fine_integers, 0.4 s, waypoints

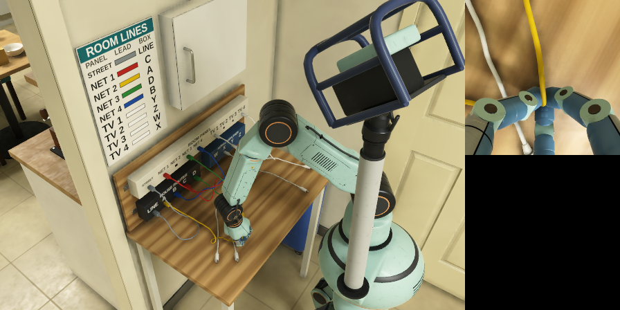R 340 163 23, -1 -30 -95, -100 3 0, 0, tips 0 -6 147, 5 4 148, -5 5 148. Base. Camera -186 913 1200, 46 -61 -64, -80 -60 -1
34008,16263,2336,20216,-20833,3162,0,0,-558,14739,535,443,14752,-522,516,14772,0,0,0

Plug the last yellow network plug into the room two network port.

34070,16319,2338,20217,-20826,3159,6554,0,-4230,14681,3789,2178,14704,-3821,2195,14682,-1,0,0
